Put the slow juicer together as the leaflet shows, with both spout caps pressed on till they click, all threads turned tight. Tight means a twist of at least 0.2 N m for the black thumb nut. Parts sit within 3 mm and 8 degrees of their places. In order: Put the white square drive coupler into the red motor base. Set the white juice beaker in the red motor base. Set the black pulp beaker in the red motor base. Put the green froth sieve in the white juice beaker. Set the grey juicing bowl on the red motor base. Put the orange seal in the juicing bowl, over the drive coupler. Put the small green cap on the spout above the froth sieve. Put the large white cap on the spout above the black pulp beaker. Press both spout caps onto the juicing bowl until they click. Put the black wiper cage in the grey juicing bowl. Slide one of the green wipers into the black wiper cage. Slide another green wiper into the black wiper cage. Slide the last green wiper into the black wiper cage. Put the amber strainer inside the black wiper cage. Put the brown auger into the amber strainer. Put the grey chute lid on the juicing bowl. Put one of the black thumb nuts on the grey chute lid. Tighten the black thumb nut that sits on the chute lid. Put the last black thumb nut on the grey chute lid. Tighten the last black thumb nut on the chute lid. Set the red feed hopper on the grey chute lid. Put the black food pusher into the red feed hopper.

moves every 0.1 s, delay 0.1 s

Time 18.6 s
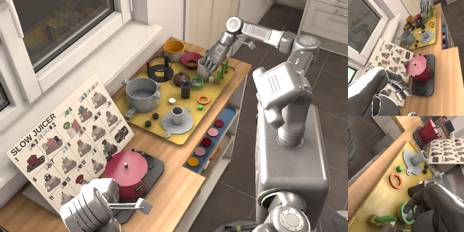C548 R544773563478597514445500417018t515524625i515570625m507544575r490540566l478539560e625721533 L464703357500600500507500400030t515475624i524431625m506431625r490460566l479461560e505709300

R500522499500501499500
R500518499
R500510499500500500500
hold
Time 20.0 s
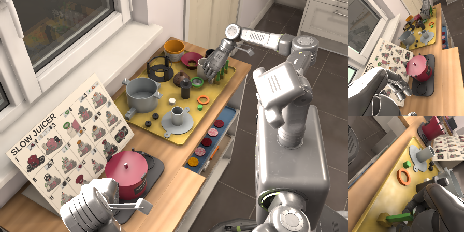C548 R544782563479597514444500417005t515533625i516563625m507544575r490540566l478539560e624722533 L464703357500600500507500400030t515475624i524431625m506431625r490460566l479461560e505709300

Rt500502499i500498499
Rt500506498i501494498m500500498r500500499l501500498
R499497499t501510496i502490497m500500497r500500497l501500497
R497488496t501512496m500500497
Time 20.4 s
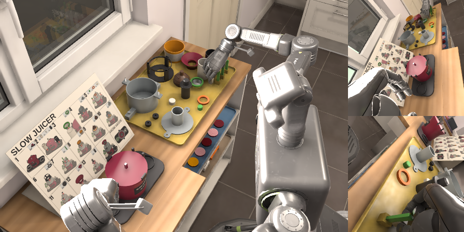C548 R544782563479597514444500417003t515535624i516562625m507544573r490540565l479539559e624722533 L464703357500600500507500400030t515475624i524431625m506431625r490460566l479461560e505709300

R492478492i501490497m500500497r500500497l501500497
R485468486i501489497m500500497r500500497
R478461481t501510497m500500497r500500497l501500498
R473458475500499500500m500500497r500500497l500500498e491499505
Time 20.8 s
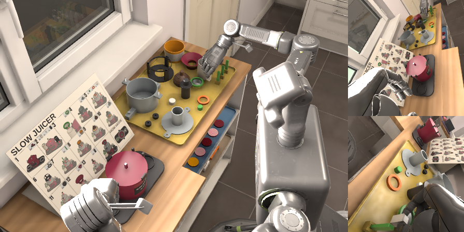C548 R540773560479597514444500417002t515536624i515562625m507544570r490540562l479539556e624721533 L464703357500600500507500400030t515475624i524431625m506431625r490460566l479461560e505709300

R471458471
R470463466m500500497r500501497l500500498
R470471461
R470480456m500500497l500501498
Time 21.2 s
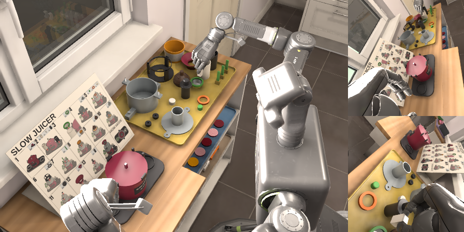C548 R528757548479597514445500417002t515535624i515562625m507544566r490540558l479539553e620720536 L464703357500600500507500400030t515475624i524431625m506431625r490460566l479461560e505709300

R471486452500499500500
R471491449m500501498r499501499l500501499
R472494449
R473495448
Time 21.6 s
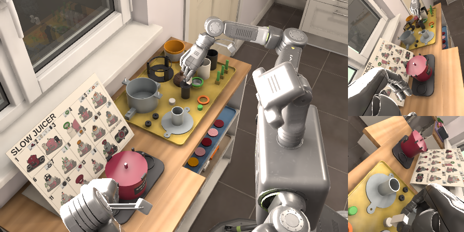C548 R516752528479597514445501416002t515535624i515562625m507545563r490541557l478540552e613718539 L464703357500600500507500400030t515475624i524431625m506431625r490460566l479461560e505709300

R473494449500499501500r500501499l500501499
R473494449
R472495449
R473495449499499500500
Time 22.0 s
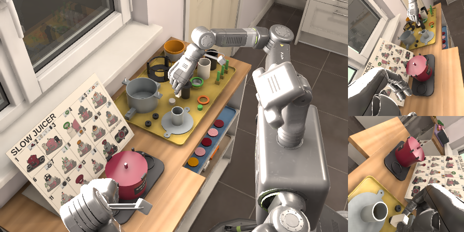C548 R505750508479597514446501416003t515535624i515562625m507545563r490542556l478541551e600717543 L464703357500600500507500400030t515475624i524431625m506431625r490460566l479461560e505709300

R473494449
R473494449e447495501
R473494449500499501500e445494496
R473494449e444491492
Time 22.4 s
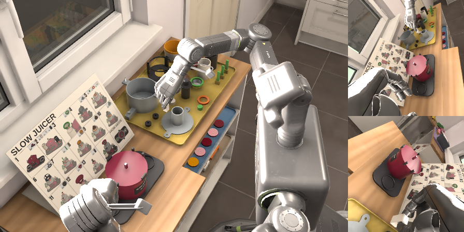C548 R493749487479597513447500415003t515535624i515562625m507545563r490542556l478541551e580716544 L464703357500600500507500400030t515475624i524431625m506431625r490460566l479461560e505709300

R474495450
R474494450
R474494449500499501500
R474495449
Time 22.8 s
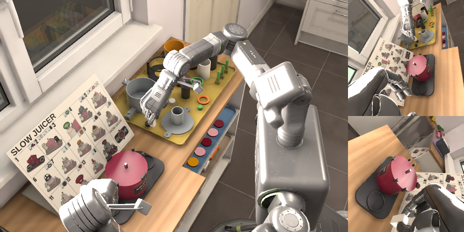C548 R482747467479597514448501415003t515535624i515562625m507545563r490542556l478541551e556713540 L463703357500600500507500400030t515475624i524431625m506431625r490460566l479461560e505709300

R473494449
R474495450e451491466
R474495450499499500500e456490465
R476497453
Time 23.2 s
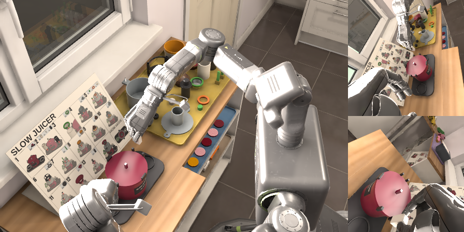C548 R470745446479597514449501414003t515535624i515562625m507545563r490542556l478541551e534710528 L463703356500600500507500400030t515475624i524431625m506431625r490460566l479461560e506709300

R479500457
R485504468500499501500
R491506479
R496505491
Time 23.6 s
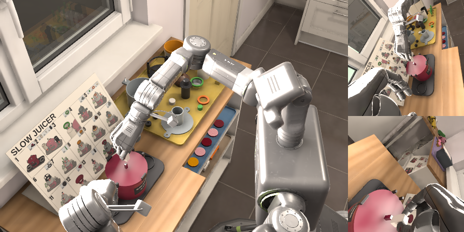C548 R462746430479597513450501413003t515535624i515562625m507545563r490542556l478541551e520708514 L463703356500600500507500400030t515475624i524431625m506431625r490460566l479461560e506708300

R500501498
hold
hold
hold
